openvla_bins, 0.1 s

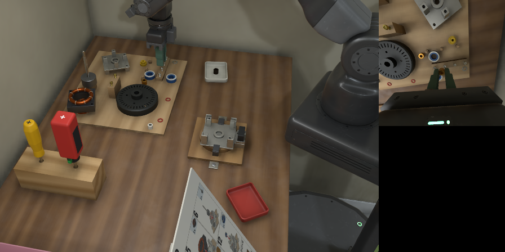R -84 -200 1295, -1 71 70, 26 -68 69, 14. Camera 1633, 1 -71 -70

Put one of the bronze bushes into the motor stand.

137 138 116 128 126 126 25
